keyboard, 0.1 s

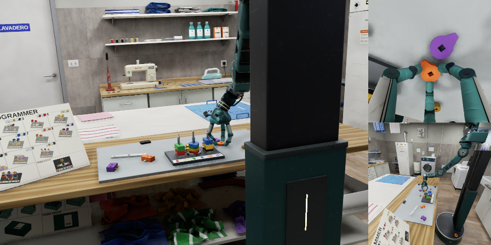R 146 447 1440, 0 100 0, 98 0 22, 37, tips 0 -26 151, 25 14 152, -22 13 151. Base. Camera 473, -1 23 97, 100 5 0

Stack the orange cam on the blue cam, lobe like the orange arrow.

> x15 thumb 0 -2 1 index 3 1 2 middle -2 1 1
